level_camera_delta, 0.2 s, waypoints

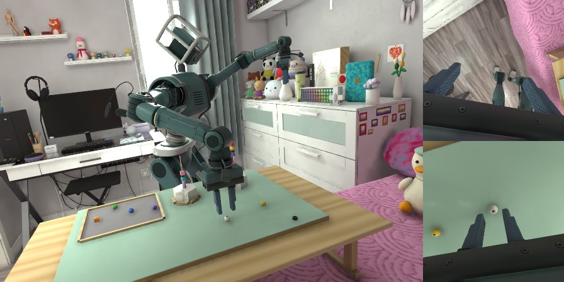R 0 368 678, 0 100 0, -94 0 -33, 31. L 413 62 1468, 0 100 0, -35 0 -94, 110. Base. Camera 1197, -3 24 97, 99 11 0

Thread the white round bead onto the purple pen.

R501518501500500500500 L500500500
